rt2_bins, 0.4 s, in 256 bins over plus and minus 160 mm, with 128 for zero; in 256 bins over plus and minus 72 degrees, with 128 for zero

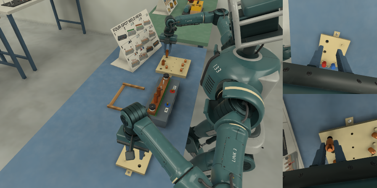R 425 -434 70, -1 0 -100, -100 0 1, 22. L 329 402 121, 0 1 -100, 100 1 0, 35. Base. Camera 184 723 736, 26 -69 -68, -94 -35 -1

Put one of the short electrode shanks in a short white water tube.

0 119 179 159 128 128 128 255 128 128 128 128 128 128 173 128 128 128
